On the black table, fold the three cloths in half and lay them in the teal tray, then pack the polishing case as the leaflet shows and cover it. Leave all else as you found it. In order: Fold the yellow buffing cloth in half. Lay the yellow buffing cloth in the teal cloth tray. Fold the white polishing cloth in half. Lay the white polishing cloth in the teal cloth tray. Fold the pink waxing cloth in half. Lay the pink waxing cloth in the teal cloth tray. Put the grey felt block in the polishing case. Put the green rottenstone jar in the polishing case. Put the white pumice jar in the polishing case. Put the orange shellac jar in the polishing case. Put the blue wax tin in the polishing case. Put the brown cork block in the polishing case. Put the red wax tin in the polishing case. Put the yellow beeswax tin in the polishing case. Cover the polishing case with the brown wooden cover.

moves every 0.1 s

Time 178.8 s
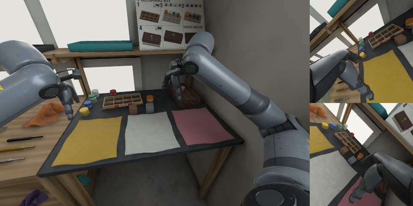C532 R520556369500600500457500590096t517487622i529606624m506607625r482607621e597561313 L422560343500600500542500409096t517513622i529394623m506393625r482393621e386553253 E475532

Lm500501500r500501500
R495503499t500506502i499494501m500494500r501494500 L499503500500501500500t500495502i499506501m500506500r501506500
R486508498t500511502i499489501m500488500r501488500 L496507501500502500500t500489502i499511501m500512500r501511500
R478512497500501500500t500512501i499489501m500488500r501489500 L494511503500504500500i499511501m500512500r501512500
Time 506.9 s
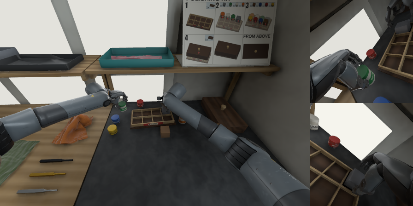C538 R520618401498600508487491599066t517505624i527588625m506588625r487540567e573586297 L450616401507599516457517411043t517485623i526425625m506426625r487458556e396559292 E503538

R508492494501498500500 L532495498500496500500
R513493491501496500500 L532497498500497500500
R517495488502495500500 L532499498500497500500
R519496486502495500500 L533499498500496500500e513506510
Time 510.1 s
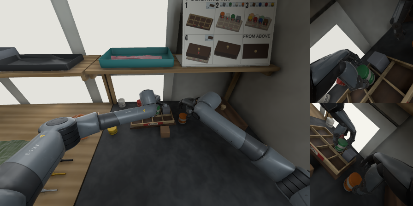C538 R545617383494599516465483592066t516505624i527588625m506588625r487540567e602591276 L504623399504598517479517404042t517485623i526425624m506426624r486457556e428573308 E503538

L500504500
L500503500
hold
hold
L500500500
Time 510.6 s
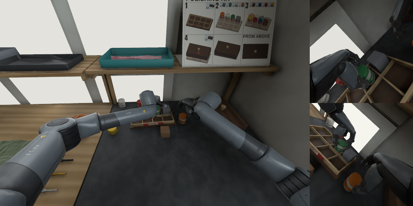C538 R545617383494599516465483592066t516505624i527588625m506588625r487540567e602591277 L504623399504598517479517404042t517485623i526425624m506426624r486457556e428574308 E503538

hold
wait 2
L500500500
Lt500486498m500507499
hold
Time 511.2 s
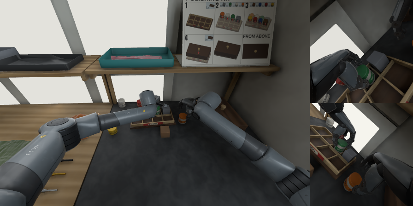C538 R545617383494599516465483592066t516506624i527588625m506588625r487540567e602591276 L504623399504598517479517404043t517485623i526425625m506426624r486457556e428574308 E503538

hold
Lt501488499i500506499m500506499
Lt500495500i500503500m500503500
Lt501500500i500499500m500500499
Lt500501500m500499500
Lt500501500i500498500m500498500
Lt500502500i500498500m500498500
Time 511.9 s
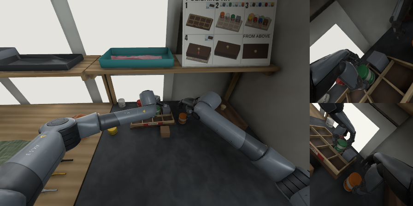C538 R545617383494599516465483592066t516505624i527588625m506588625r487540567e602591276 L504623399504598517479517404047t517487624i526423625m506424624r486457556e428574308 E503538

Lt500504500i500496500m500496500
Lt500508500i501490500m500490500r500502504
Li501490500m500490500r500503506
Lt500504500r500502507
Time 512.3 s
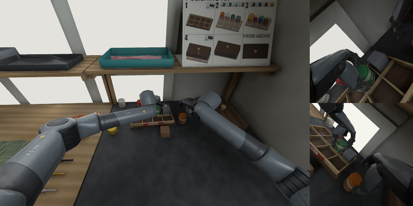C538 R545617383494599516465483592066t516505624i527588625m506588625r487540567e602591276 L504623399504598517479517404064t517494624i527413625m506414624r487460561e428574308 E503538

Lm500497500r500500506
Lr500500504
Lm500499500
Lr500500501
hold
L500495500
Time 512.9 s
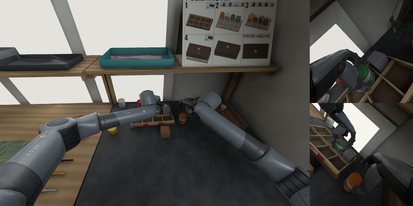C538 R545617383494599516465483592066t516505624i527588625m506588625r487540567e602591276 L504623399504598517479517404066t517495624i527412625m506412624r487460566e428574308 E503538

L500489499
L500486499
L499487500
L494489502
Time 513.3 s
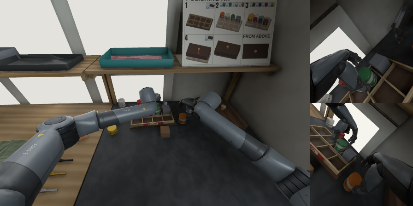C538 R545617383494599516465483592066t516505624i527588625m506588625r487540567e602591276 L504618399504598517479517404066t517495624i527412625m506412624r487460566e427572308 E503538

L487491504501500500500
L479494507502500499500
L471496508
L469497509501501499500
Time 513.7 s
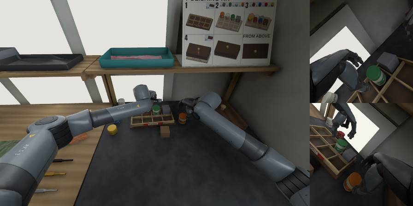C538 R545617383494599516465483592066t516505624i527588625m506588625r487540567e602591276 L496616401504598519479519404066t517495624i527412625m506412624r487460566e421571307 E503538

L470498510502501500500e484495495
L471500510501500500500e486494495
L472501510
L472501510501500500500
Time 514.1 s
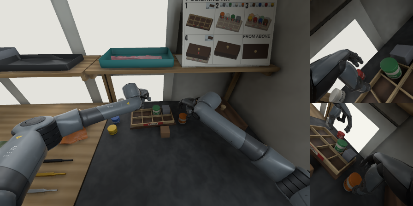C538 R545617383494599516465483592066t516505624i527588625m506588625r487540567e602591276 L483615406505598520478521405066t517495624i527412625m506412624r487460566e415569304 E503538

L472502510
L471502511
L472502511
L472503511501500500500
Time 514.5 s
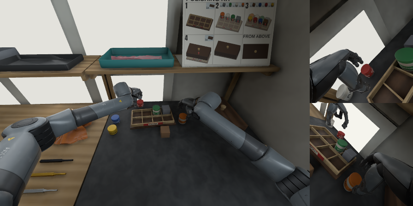C538 R545617383494599516465483592066t516505624i527588625m506588625r487540567e602591276 L471616410505598521478521405066t517495624i527412625m506412624r487460566e412568303 E503538

L472503511
L473503511
L473502510e496494499
L474502509e496494499
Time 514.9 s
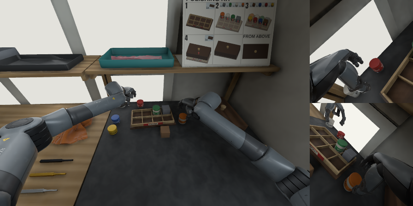C538 R545617383494599516465483592066t516505624i527588625m506588625r487540567e602591276 L460618415505598522478522405066t517495624i527412625m506412624r487460566e410567302 E503538

L475502509e498495500
L477502509
L477502508
L479502507499500500500
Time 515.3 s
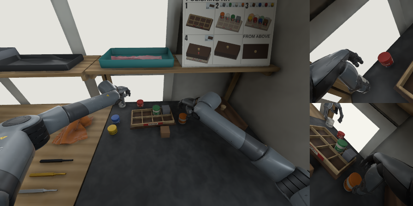C538 R545617383494599516465483592066t516505624i527588625m506588625r487540567e602591276 L449619419505598521478522405066t517495624i527412625m506412624r487460566e409565302 E503538

L480501507499501500500
L483501506
L484502505
L490501504
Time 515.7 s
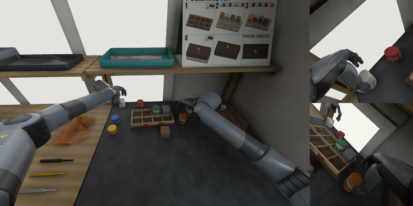C538 R545617383494599516465483592066t516505624i527588625m506588625r487540567e602591277 L442620422505598521477521405066t517495624i527412625m506414625r487460566e410564303 E503538

L494500503
R500501501 L498500502499500500500m500497500
Lm500496500
Lm500495500
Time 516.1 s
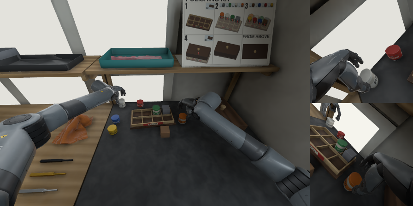C538 R545617383494599516465483592066t516506624i527588625m506588625r487540567e602591277 L441620422505598521476522405065t517495624i527412625m506415625r487460566e410564303 E503538

Lt500499500i500501500m500498500
R500502501 L498501501499500500500t500498500m500501499
R500505501 L498501500499502500500t500493500i500503500m500503499r500500499
R499507500501500500500 L498501499499504499500t501488500i500506500m500505499r500500497
R500507500 L499501498500505499500t500499500i500502500m500498500r500500499
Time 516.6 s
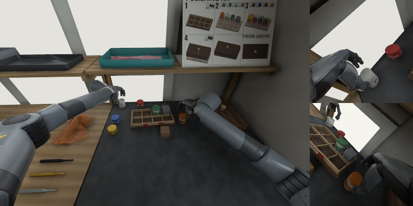C538 R545619383494599516465483592066t516506624i527588625m506588625r487540567e602592276 L440620421506598521472522406055t517488624i527415625m506418624r487460565e410564302 E503538

R500507500 L499501498500506499500r500500502
R500507500 L499501499500507500500
R500508500 L498502501501507500500m500499500
R501509500 L498505502501507500500
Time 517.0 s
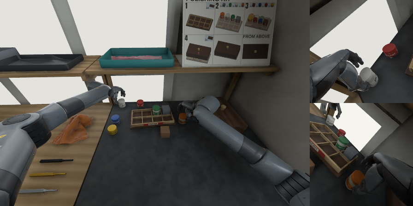C538 R545622383494598517465482592066t516506624i527588625m506588625r487540567e601593275 L440621421509597521464523410059t517491624i527416625m506415624r487460567e410564303 E503538

R500509500 L499508501500505500500
R500508500 L500509501500503500500
R500506499 L500511500
R500506499 L499513500
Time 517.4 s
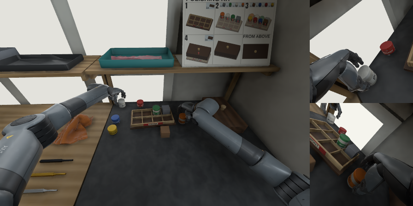C538 R545625383494598517465482592066t516505624i527588625m506588625r487540567e601595274 L439625422510597521459523412059t517491624i527416625m506415624r487459567e413567304 E503538

L500510500
hold
R500500500
hold
Rt500501500i500498500m500499500 Lt500499500i500501500m500501500
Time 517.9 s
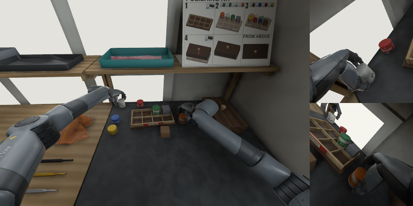C538 R545626383494598517465482592066t516506624i527588625m506588625r487540567e601595274 L439627422510597521459523412059t517491624i527416625m506415624r487459567e414568304 E503538

Rt500505500i499495500m500495500 Lt500495500i500505500m500505500
Ri499495500
Rt500504500i499495500m500495500 Lt500495500i500505500m500505500
Rt500504500i500495500m500495500 Lt500496500i500499500m500505500
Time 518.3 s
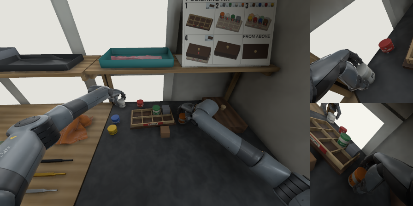C538 R545627383494598517465482592055t517510624i527582625m506582625r487540567e601595274 L439627422510597521459523412049t517486624i527420625m506420624r487459567e414568304 E503538

Rt500504500i500495500m500495500 Lt500496500i500499500m500505500
Rt500504500i500495500m500495500 Lt500496500m500505500
Rt500504500i500495500m500494500 Lt500496500m500499500
Rt500504500i500495500m500494500 Li500502500m500501500r500500499
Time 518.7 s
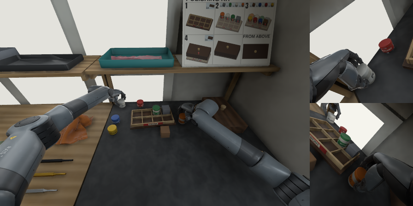C538 R545626383494598517465482592045t517514624i526576625m506576625r487540567e601595274 L439627422510597521459523412046t517483624i527419625m506422625r487459567e414568304 E503538

Rt500499500i500501500m500494500 Lt500492499i500505500m500504499r500500497
Rt500503500i500499500m500499499 Lt501489498i499507499m500508498
Rt501509499i500497500m500498499r500500498 Lt501489498r500500497
Rt501515498i499493499m500496498r500500497 Lt501487498i499507500m500508499r500500497
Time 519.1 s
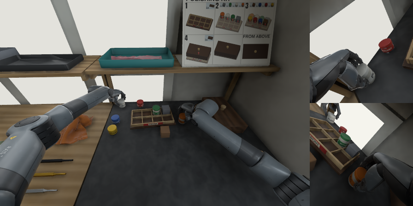C538 R545626383494598517465482592043t517515624i526576625m506574625r487540566e601595274 L439627422510597521459523412043t517482623i526421624m506424624r487459563e414568304 E503538

Rm500494498r500500497 Lr500500497
Rt501514498i499492499m500492498r500500497 Lr500500497
Rr500500497 Lm500507498r500500497
Rr500500497
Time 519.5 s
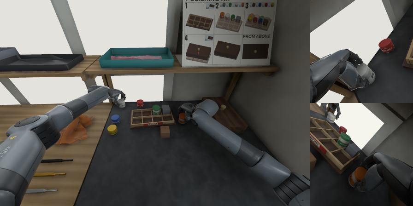C538 R545626383494598517465482592041t517516624i526575625m506573624r487540562e601595274 L439627422510597521459523412043t517482624i526421625m506424625r487459559e414568304 E503538

Rr500500497 Li500506499r500499497
L501496498
Rm500494499r500501497 L502490495e488491496
L504486492r500499499
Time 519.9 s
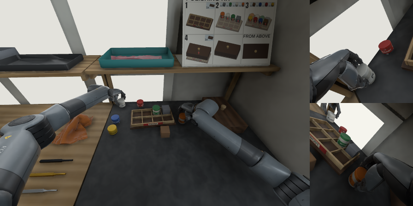C538 R545626383494598516465482592041t517516624i526575625m506573625r487541558e601595274 L440624420510597521459523412043t517482624i526422625m506425624r487458557e412566303 E503538

L506486491500499500500
Rr500501499 L510487490500498499500
Rt501511499i500494499m500495499 L514487489500496500500
Rt501510499i500495499r500501499 L519489488500495500500
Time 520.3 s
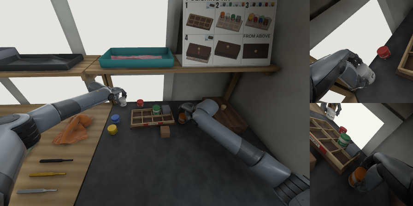C538 R545626383494598517465482592042t517516624i526575625m506573625r487542557e601595274 L445619416508597521463523410043t517482624i526422625m506425624r486458556e406562300 E503538

Rr500501499 L522490487500494499500
L524492487499493499500
Rt501512498 L524494487500493500500
Rt501513498i500494499 L525496487500494500500
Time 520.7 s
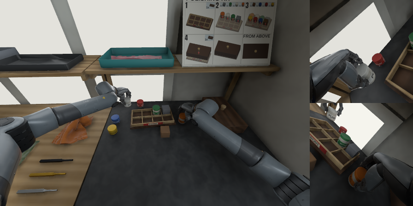C538 R545626383494598517465482592042t517516624i526575625m506573625r486543556e601595274 L455616410507597522472523407043t517482624i526422625m506425624r486458556e403563298 E503538

Rt501514498i499493499m500494498 L525498487500495500500
Rt501514498m500493498 L526498488500495500500e503504501
L526498489500495500500
L526498489500495500500
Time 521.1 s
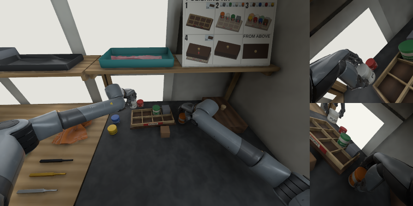C538 R545626383494598517465482592041t517516624i526575625m506573625r486543556e601595274 L466615405505597522479523405043t517482624i526422625m506425624r486458556e404566298 E503538

L526499488500495499500
L525499489500495500500
L524500489500495500500
L523501490500496500500
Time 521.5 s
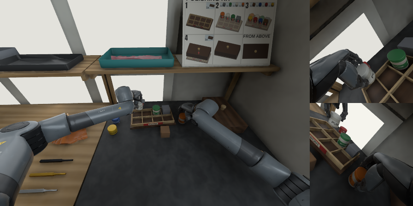C538 R545626383494598517465482592041t517516624i526575625m506573625r486543556e601595274 L476615401504597523487523404043t517482624i526422625m506425624r486458556e407569300 E503538

L522502490500496500500
L520502491500496500500e511504506
L518503492500496500500e510501506
L517503492500496500500e510503505
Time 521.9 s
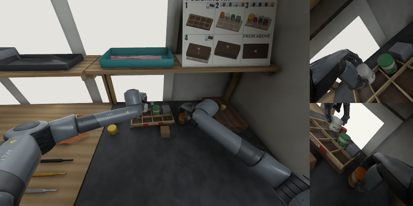C538 R545626383494598517465482592041t517516623i526575625m506573625r486543556e601595274 L484617397502597523493523403043t517482624i526422625m506425624r486458556e412571302 E503538

L515503493500497500500
L510502495499498500500
hold
L501499500500500500500
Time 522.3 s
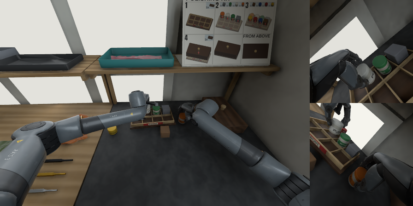C538 R545626383494598517465482592041t517516624i526575625m506573625r486543556e601595274 L488617395502597523495523403043t517482624i526422625m506425624r486458556e414572303 E503538

L500499500
hold
L500501500
L500504500
L500506500
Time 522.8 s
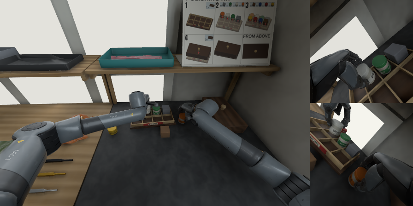C538 R545626383494598517465482592041t517516624i526575625m506573625r486543556e601595274 L488618396502597523495523403043t517482624i526422625m506425624r486458556e415573303 E503538

L499506500
L499505500
L500505499
L500505499
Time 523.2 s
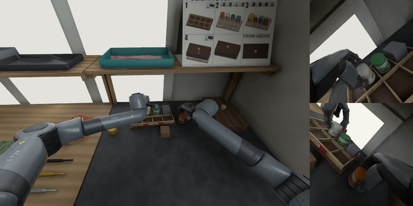C538 R545626383494598517465482592041t517516624i526575625m506573625r486543556e601595274 L488621395502597523495523403043t517482624i526422625m506425624r486458556e415574303 E503538

L500505500
L500505500
L500505499
L500505499
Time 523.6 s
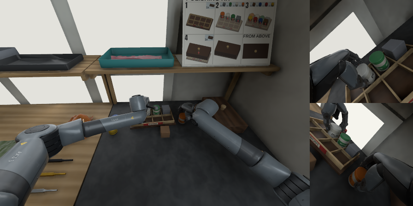C538 R545626383494598517465482592041t517516624i526575625m506573625r486543556e601595274 L488623395502597523495523403043t517482624i526422625m506425624r486458556e415575302 E503538

L500504500
L500503500
hold
hold
L500500500
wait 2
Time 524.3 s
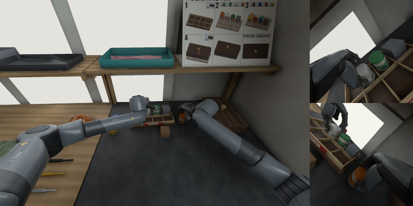C538 R545626383494598517465482592041t517516624i526575625m506573625r486543556e601595274 L488624396502597523495523403044t516483624i526421625m506424625r486458556e415576302 E503538

hold
L500500500
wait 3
Lt501489498i500505499m500506499
Lt500495500i500502500m500502500
Lt500501500i500499500m500499500
Lt500501500i500499500m500499500
Lt500502500i500498500m500498500
Lt500502500i500498500m500498500
Lt500505500i500496500m500495500r500500501
Lt500509500i501492500m500491500r500501505
Li501495500r500501505
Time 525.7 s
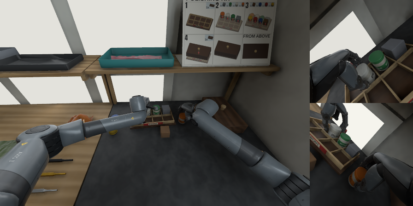C538 R545626383494598517465482592041t517516624i526575625m506573625r486543556e601595274 L488624396502597523495523403056t516489624i527415625m506417625r487458558e416576302 E503538

Lr500501505
Lr500501505
Lr500501505
L500499500
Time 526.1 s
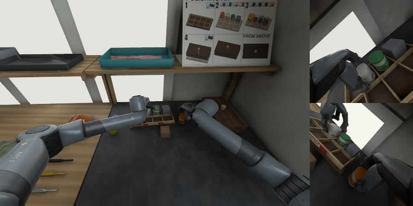C538 R545626383494598517465482592041t517516624i526575625m506573625r486543556e601595274 L488624396502597523495523403064t516494624i527413625m506413625r487460565e416576302 E503538

L500494500
R500499500 L500487500
R500493499 L499483499
R500486499 L498483499
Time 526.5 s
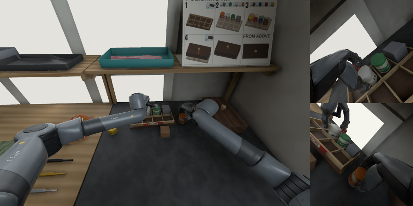C538 R545625383494598517465482592041t517516624i526575625m506573625r486543556e601595274 L488619395502597523495523403064t516494624i527413625m506413625r487460567e415574302 E503538

R498483498 L492485497500502500500
R496483498 L483488494499504500500
R490484498 L473491491498506501500
R482485498 L467492490497507501500
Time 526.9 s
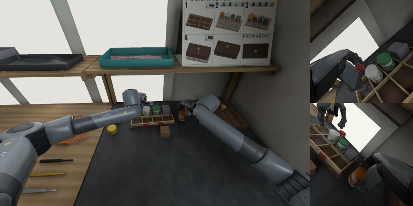C538 R543618382494598517465482592041t517516624i526575625m506573625r486543556e601593276 L481614393502598522490522403064t516494624i527413625m506413625r487460567e407570299 E503538

R476489498500499500500 L465495489497507500500e470484482
R473492498 L466498488498506500500e472484481
R472496497500499500500 L468499488498506500500
R472497497500498500500 L470499488498506501500
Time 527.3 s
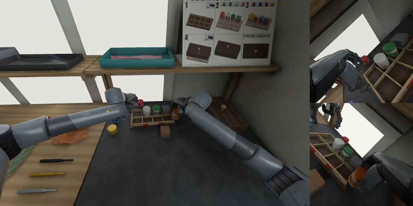C538 R532615381494598517464482592041t517516624i526575625m506573625r486543556e597593280 L467613388504598518480518404064t516494624i527413625m506413625r487460567e396564291 E503538

R472499497 L470500487498506501500
R471499497500499500500 L470499487499506500500
R469499497500499500500 L471499487499505500500
R468500497500498500500 L472500486498505500500
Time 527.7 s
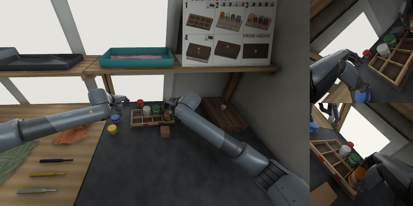C538 R520615380494599516462483591041t517516624i526575625m506573625r486543556e590595284 L454613383504599516472517405064t516494624i527413625m506413625r487460567e387559282 E503538

R468499498 L473501486498505500500
R468500498 L475500486499504500500
R467499498501499500500 L477500487499504501500
R467499498501498500500 L478500487499504501500
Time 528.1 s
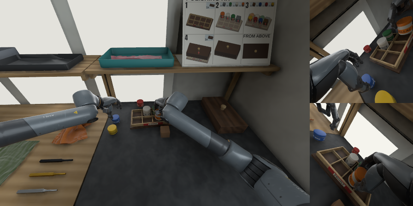C538 R506615379494598516461482590041t517516624i526575625m506573625r486543556e582596288 L443613377505599514466515407064t516494624i527413625m506413625r487460567e382552274 E503538

R467499500500498501500 L480500489499503500500
R466500500500498501500e479495511 L483500490499503500500
R464500500500498500500 L490501494
R463500500500497500500 L496501497
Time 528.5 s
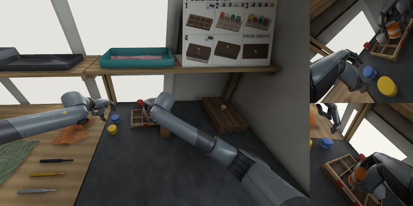C538 R491615379493598516458482589041t517516624i526575625m506573625r486543556e572594292 L436613373505599513462514409064t516494624i527413625m506413625r487460567e380548269 E503538

R465499501
R469499503500498500500
R476499506
R482500509501499501500
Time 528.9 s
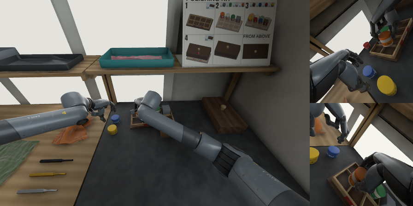C538 R478615380493599515456483588041t517516624i526575625m506573625r486543556e562592296 L436614372505599513462514409064t516494624i527413625m506413625r487460567e380548268 E503538

R488501512501499501500e490488509
R493501515e494483511
R496501519e492484510
R495503520
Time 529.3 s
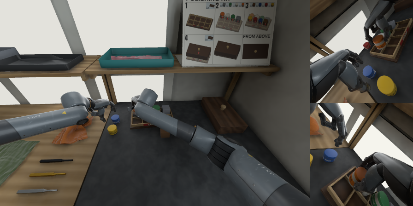C538 R473615387492598516455482587041t517516624i526575625m506573625r486543556e557586300 L436613372505599513462514409064t516494624i527413625m506413625r487460567e379548268 E503538

R495504519 L500499500
R496503518
R498502512
hold
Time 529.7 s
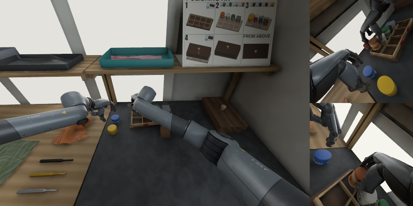C538 R472617394492598516455482587041t517516624i526575625m506573625r486543556e551582302 L436613372505599513462514409064t516494624i527413625m506413625r487460567e380548268 E503538

hold
hold
L500500500
R500502501t500514498m500494499
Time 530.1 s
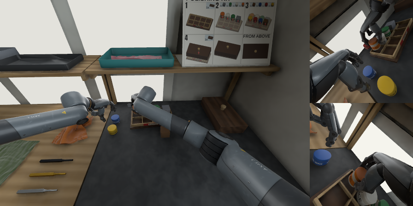C538 R472617394492598516455482587041t517516623i526575625m506573625r486543556e551582302 L436613372505599513462514409064t516494624i527413625m506413625r487460567e380548268 E503538

R499504501
R499505501
R499505501
R499505500
